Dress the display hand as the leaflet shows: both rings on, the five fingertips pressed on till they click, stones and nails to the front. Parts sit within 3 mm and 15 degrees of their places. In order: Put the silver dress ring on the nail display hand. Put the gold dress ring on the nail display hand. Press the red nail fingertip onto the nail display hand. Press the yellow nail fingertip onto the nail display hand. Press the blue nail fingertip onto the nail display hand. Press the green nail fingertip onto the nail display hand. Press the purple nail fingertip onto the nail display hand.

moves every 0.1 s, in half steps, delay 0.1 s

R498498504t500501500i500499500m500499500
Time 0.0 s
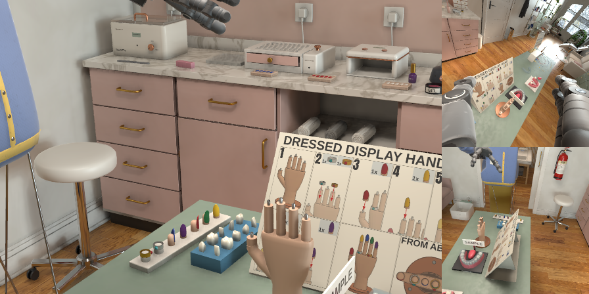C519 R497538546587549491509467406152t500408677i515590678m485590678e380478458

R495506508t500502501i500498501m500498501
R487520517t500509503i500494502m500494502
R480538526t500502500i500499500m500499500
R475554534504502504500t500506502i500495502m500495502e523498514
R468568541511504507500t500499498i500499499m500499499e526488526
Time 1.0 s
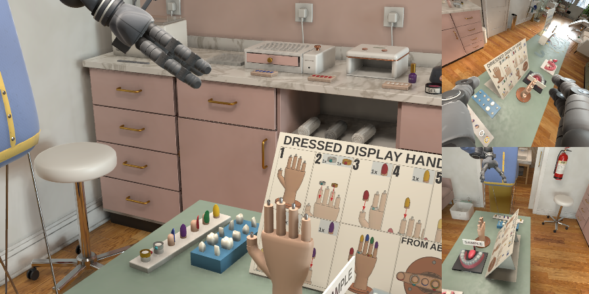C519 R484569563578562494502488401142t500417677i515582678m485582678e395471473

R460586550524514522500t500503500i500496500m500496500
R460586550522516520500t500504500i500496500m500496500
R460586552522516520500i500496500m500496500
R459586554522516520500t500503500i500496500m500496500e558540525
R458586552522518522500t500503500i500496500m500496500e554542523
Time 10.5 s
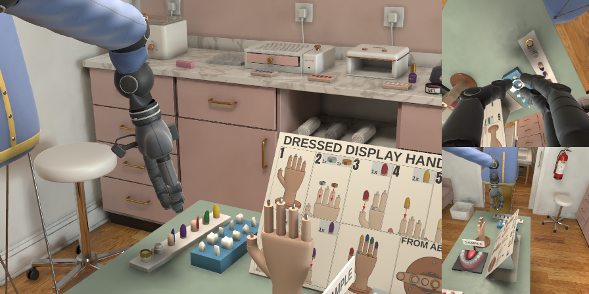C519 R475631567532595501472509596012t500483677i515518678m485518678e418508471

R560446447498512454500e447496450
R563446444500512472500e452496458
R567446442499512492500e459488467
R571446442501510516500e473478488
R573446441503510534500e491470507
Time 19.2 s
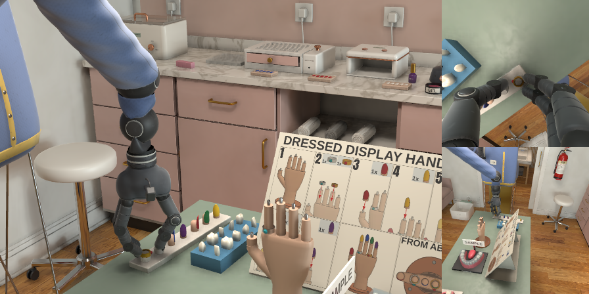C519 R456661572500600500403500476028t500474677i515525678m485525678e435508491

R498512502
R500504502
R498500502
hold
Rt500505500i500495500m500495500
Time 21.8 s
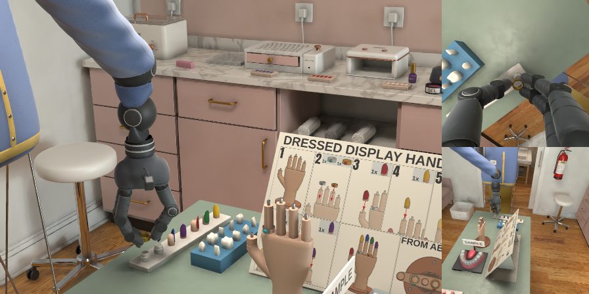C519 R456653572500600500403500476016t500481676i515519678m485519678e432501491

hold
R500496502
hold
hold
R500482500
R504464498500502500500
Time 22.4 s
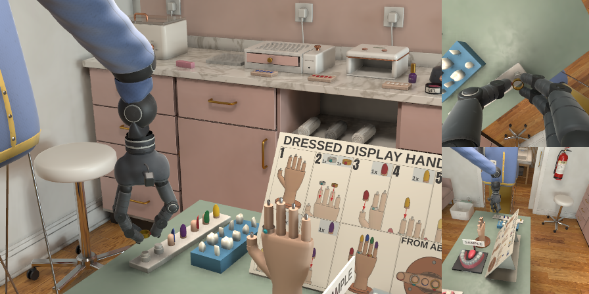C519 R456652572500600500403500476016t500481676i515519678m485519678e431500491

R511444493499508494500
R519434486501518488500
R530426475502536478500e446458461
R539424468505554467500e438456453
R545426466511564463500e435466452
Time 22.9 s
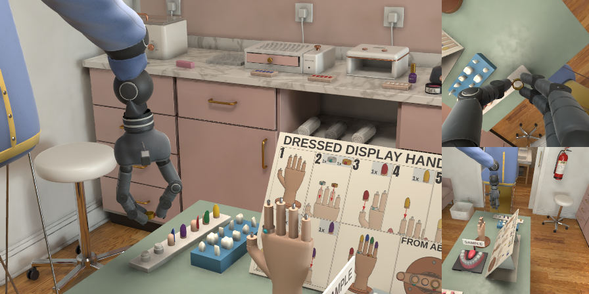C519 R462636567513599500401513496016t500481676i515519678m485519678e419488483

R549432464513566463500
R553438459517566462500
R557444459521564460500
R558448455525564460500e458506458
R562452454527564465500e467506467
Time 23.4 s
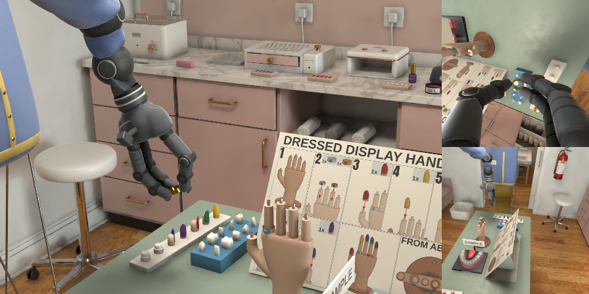C519 R477619556546589498426539555016t500481676i515519678m485519678e406485472

R570452452530566479500e471508470
R576456447534566493500e476510474
R580460447535566509500e487504485
R577466445534564523500e502506498
R578468447533564531500e519508510
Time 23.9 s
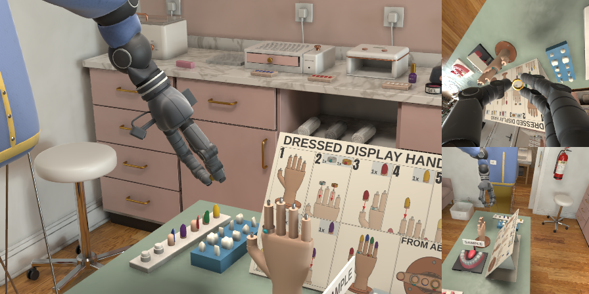C519 R495608543551586493472524593016t500481676i515519678m485519678e401486468

R576472449529564532500e536514521
R578478449525566534500e553520533
R578484449521564534500e566526546
R578490447515558533500e578528559
R572498449509548531500
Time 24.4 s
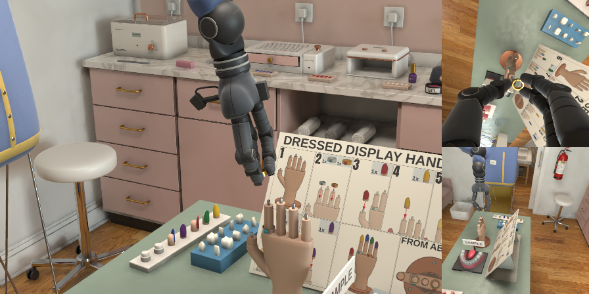C519 R515603528519598497528497596016t500481676i515519678m485519678e412489475

R561508458504532524500
R546518470501516512500
R525520484498506504500
R507518493
R500508500
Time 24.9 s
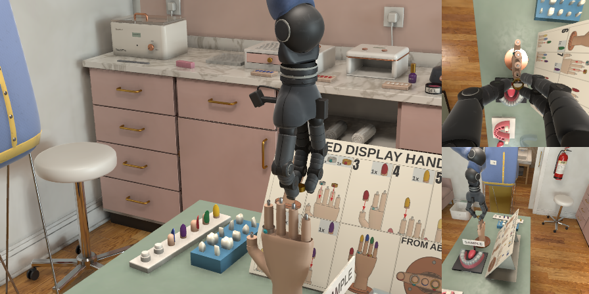C519 R529606518499600501553500585016t500481676i515519678m485519678e427496487

hold
hold
hold
R493504507500500498500
R487508511502500498500
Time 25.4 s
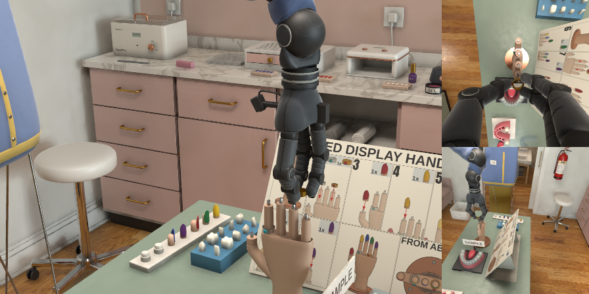C519 R529607518500600500553500585016t500481676i515519678m485519678e427497487

R485516511
R489522509t500504499i500495498m500496499
R495522507e508516499
R498518504e508512503
R500512504
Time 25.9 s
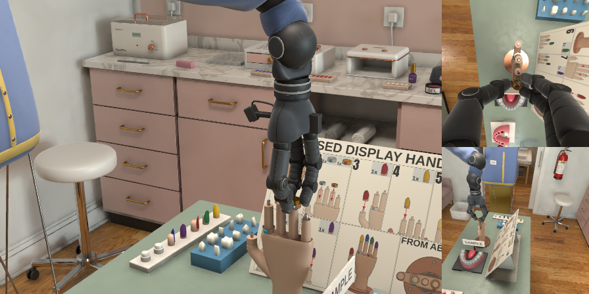C519 R527613519501600501553499585016t500480677i515518678m485519678e426499484

R498512502
R498508502502500500500
R498506502
R498502502
R498500502
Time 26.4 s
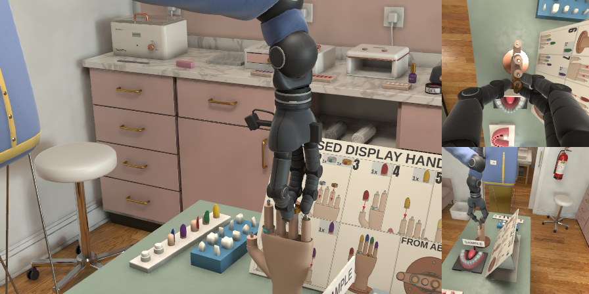C519 R527616519500600502553498585016t500480677i515518678m485519678e427501484

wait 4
R496498502
hold
hold
hold
R498504502
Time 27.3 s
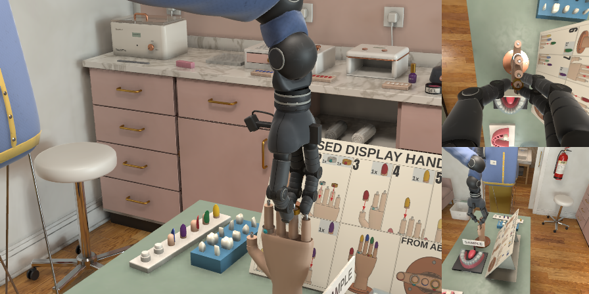C519 R527616519501600502553498585016t500480677i515519678m485519678e426502484

R498510502
R498518502
R498522504
R498526502
R498528502
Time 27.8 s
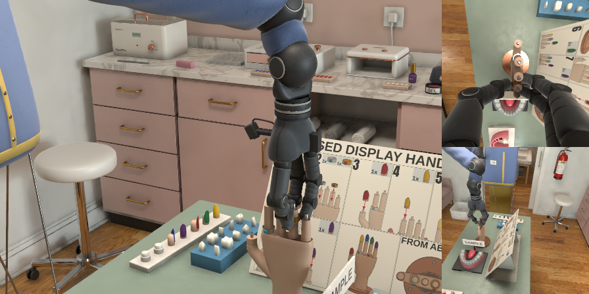C519 R527621519500600502553498585016t500480677i515519678m485519678e427505483

R498526500
R496522500
R496516502
R498510502498500500500t500504499i500496499m500496499
Rt500501500i500499500m500499500
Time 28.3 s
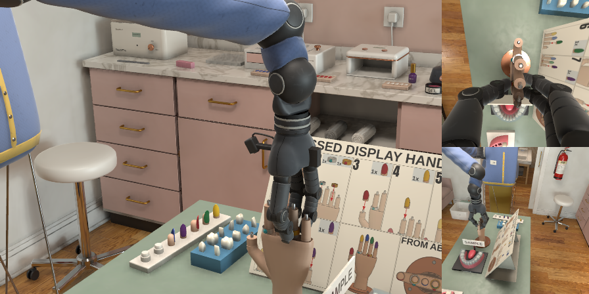C519 R527627519501600502553498585016t500480677i515519678m485519678e428508483

R498502500t500499500i500501500m500501500
Rt500498500i500502500m500502500
Rt500497500i500503500m500504500
R498500502t500496500i500504500m500505501
Rt500496500i500504500m500505501
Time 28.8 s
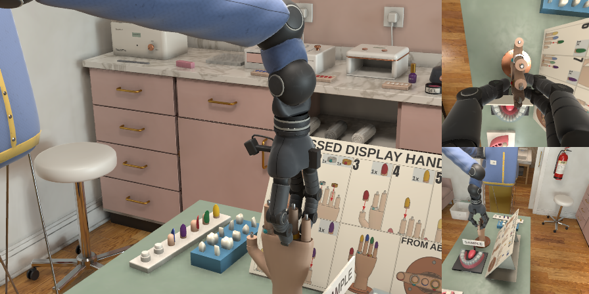C519 R527627519501600501553499585023t500477677i515523678m485523678e428508482

Ri500502500
Rm500503500
hold
Rm500500499
Rm500498500
Rm500498500
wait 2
R498480502e503490508
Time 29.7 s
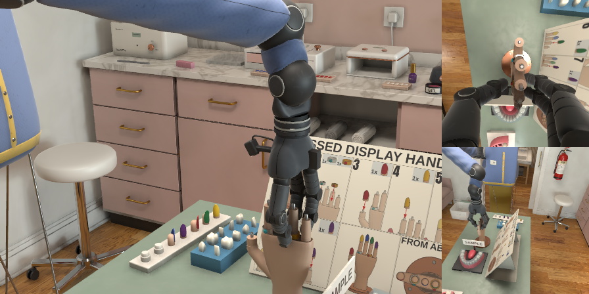C519 R527627519500600501553499585028t500474677i515525678m485525678e428508483

R498460502
R500440504
R498432504
R498434502
R497444506
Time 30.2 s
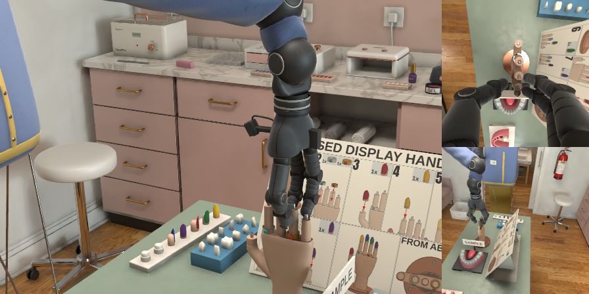C519 R527616519501600501553499585028t500474677i515525678m485525678e426502484

R490450523500494500500e493472509
R478458542498486496500t500502500i500499500m500499500e486468503
R465476559495468486500t500505498i500497499m500497499e473470486
R460494566492446477500t500502500i500497500m500497500
R460506564488428475500t500503499i500498499m500497499
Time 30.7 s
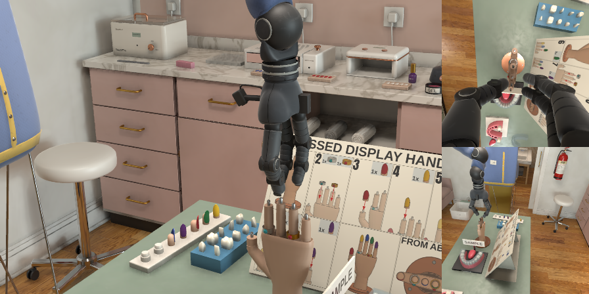C519 R523605526505600500542498591025t500476677i515524678m485524678e422493483

R463510560484420475500t500499500i500501500m500501500
R467514557480418478500i500499500m500500501e475478488
R467512555478416478500i500500501m500500501e477478492
R467514555474416478500e481482494
R467514553472418478500e488486497
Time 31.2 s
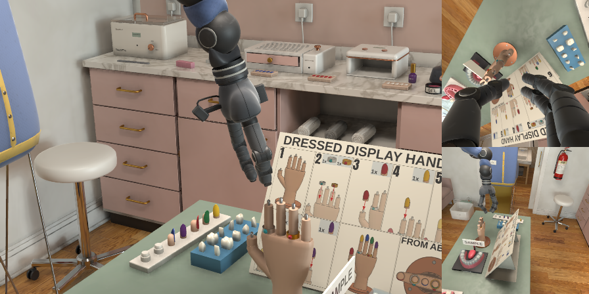C519 R514609542529596496472513595023t500477676i515522678m485522679e414486479

R467516553468420479500e494486505
R467518553464422479500e501490508
R465520555462422479500e505494512
R467520553460422479500e509494515
R467522553454422484500
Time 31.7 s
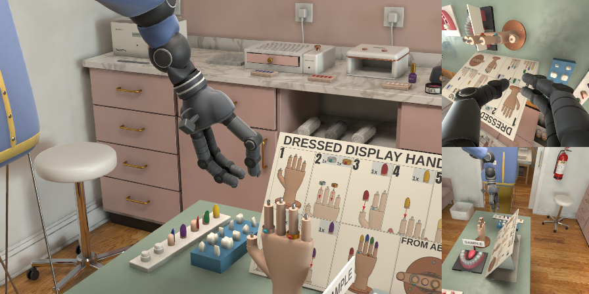C519 R505614557552585497421550536023t500476676i515522678m485522679e414480484

R467522555453420490500
R467524559451418496500e523496532
R467526557450418504500e526490542
R471524555453420512500e524486546
R473524555455420518500e522486548
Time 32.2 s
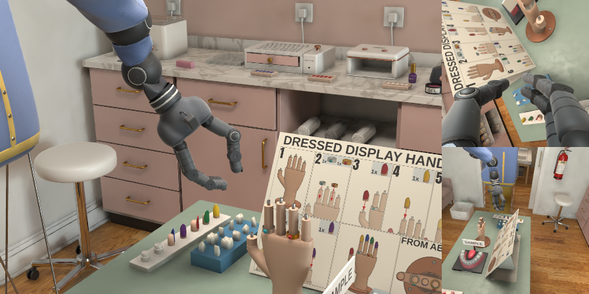C519 R496621571556583502428550452023t500476676i515522678m485522679e421476496

R474524550460422522500e525488550
R474526548462422523500e527490552
R476526548466420523500e527492554
R476528548468418523500e527496558
R478528546472418523500e529500558
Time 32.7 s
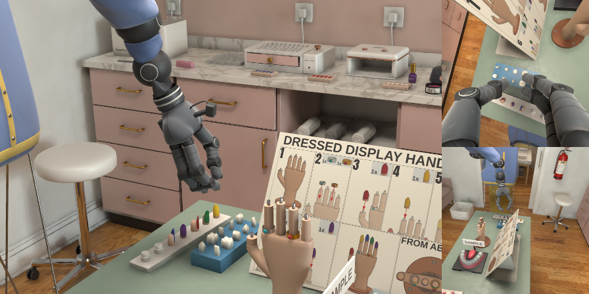C519 R489629584537593504479513403023t500476676i515522678m485522679e428472512

R476532548474416522500e532504561
R478534546478416522500e532506565
R478536546480416522500e534510571
R478542546484418524500e538520571
R478550546488424525500e548552544
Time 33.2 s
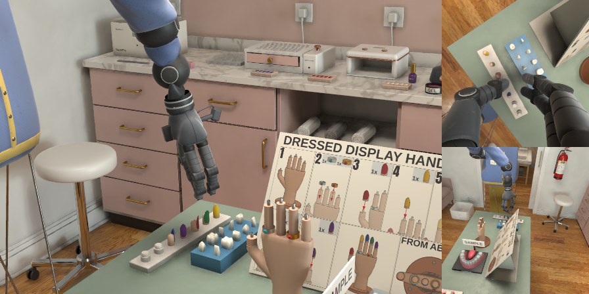C519 R483639596514599502553494415023t500476676i515522678m485522679e436474532

R480556542492442521500e549566530
R483554534497464514500
R486542521499484508500e529546515
R493526513e520538496
R496512504e511526491
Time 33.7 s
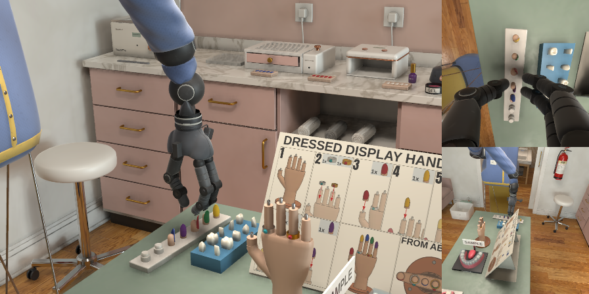C519 R478652604499600500581500441023t500476676i515522678m485522679e445487537

R498504500500500498500e503512494
hold
hold
R499504506500494500500
R499514508500488500500
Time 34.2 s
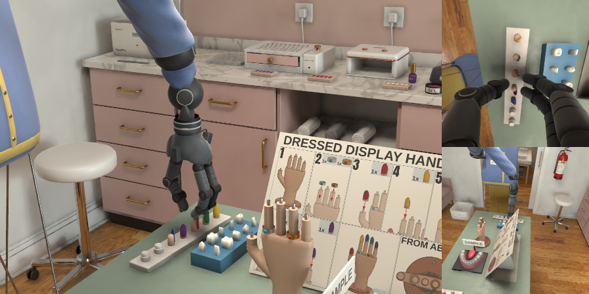C519 R478653604500600500581500442023t500476676i515522678m485522679e446488537

R499526506
R498532504
R498532502e517546484
R498526502e517556468
R498520500e512544477
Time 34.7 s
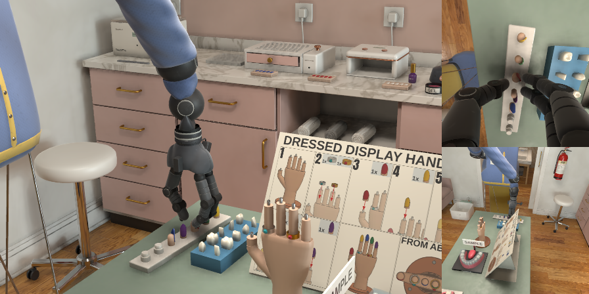C519 R478661605500600500584500446023t500476676i515522678m485522679e449497535

R500514500e507524491
hold
hold
R498498504t500503501i500495500m500495500
Rt500504501i500494500m500494500
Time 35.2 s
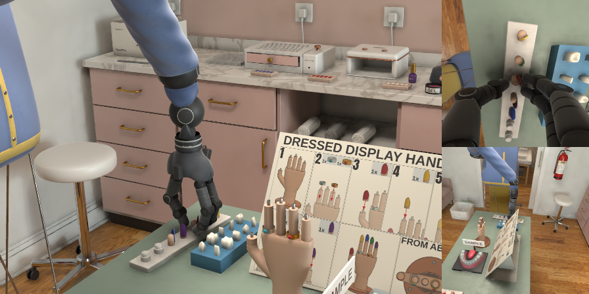C519 R478664605500600500584500446023t500476676i515522678m485522679e450499534

Rt500505500i500494499m500494499
Rt500506500i500494500m500494500
Rt500506500i500499500m500494500
Rt500501500m500495500
Rt500499499m500494500
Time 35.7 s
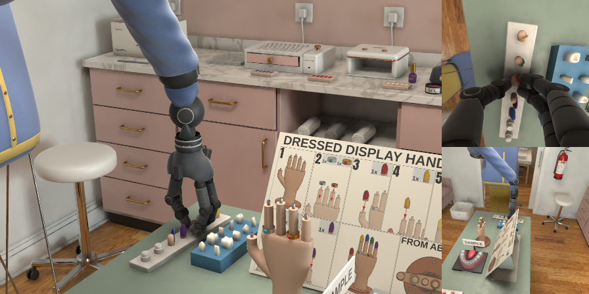C519 R478664605500600500584500446010t500483678i515518679m485512679e450499534

Rt500504498i500495498m500498499
Rt500507498i500493498m500498499
Rt500506499i500495499m500500499
Ri500495498
hold
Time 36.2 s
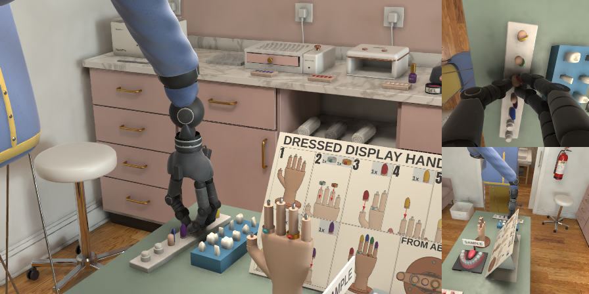C519 R478664605500600500584500446007t500484677i515518679m485509677e450499534

Ri500494498
hold
hold
R498492502
R498484502
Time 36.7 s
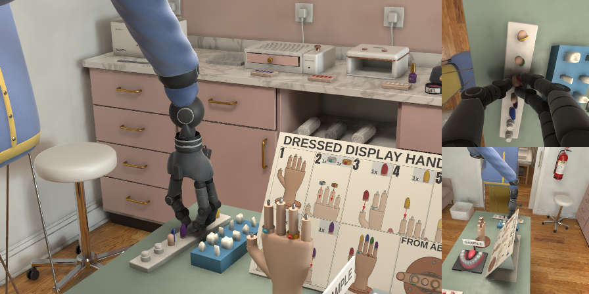C519 R478663605500600500584500446007t500484677i515518679m485509677e450499534

R500474502
R500468502
R500464502
R498464500
R498470500
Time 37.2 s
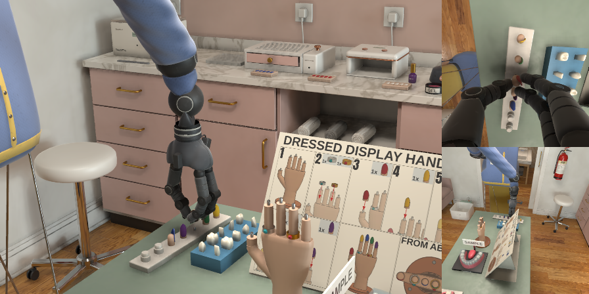C519 R478655605501600500584500446007t500484677i515518679m485509677e447493533

R498476502
R500486502
R500494502
hold
hold
R500482500t500507497i500490497m500497499
